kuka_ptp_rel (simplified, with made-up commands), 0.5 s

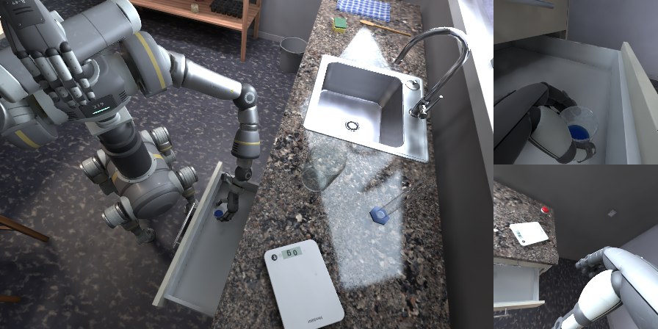R joints 160 20 -71 93 -74 112 -102, 432 -2 782, 0 0 -100, 100 0 0, 81, tips 13 -10 103, 18 89 104, 3 90 105, -11 90 102, -24 88 86. L joints 65 57 -101 83 12 22 99, 503 190 50, -22 -70 -68, -95 30 0, 40, tips 13 -13 104, 18 -65 105, 3 -66 105, -11 -62 102, -23 -61 91. Torso joints 197. Camera 852 15 1070, -40 35 -85, 58 81 6

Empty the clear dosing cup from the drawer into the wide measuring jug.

L: PTP_REL {A1 13.67, A2 12.85, A3 -4.74, A4 22.25, A5 0.27, A6 -16.38, A7 7.77}
L: GRIP(25.7)
